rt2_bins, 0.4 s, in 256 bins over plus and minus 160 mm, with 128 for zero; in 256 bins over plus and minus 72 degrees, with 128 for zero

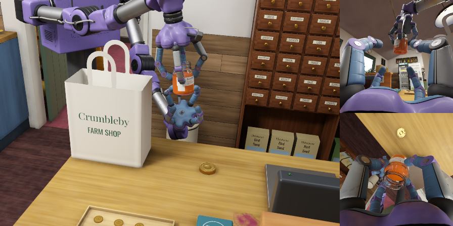R 808 -77 324, 12 18 -98, -74 -64 -21, 63, tips 0 -40 178, 42 0 179, 0 42 179, -41 0 178. L 743 8 186, 45 -36 82, -89 -21 40, 106, tips 0 63 179, 63 0 179, 0 -63 179, -63 0 179. Camera 1597 -890 732, -65 62 -44, 68 73 4

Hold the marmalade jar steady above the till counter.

0 91 178 100 128 137 149 193 128 128 128 128 128 128 128 128 128 128 128 128 128 128 128 128 128 128 117 128 128 128 128 128 128 128 128 128 128 128 128
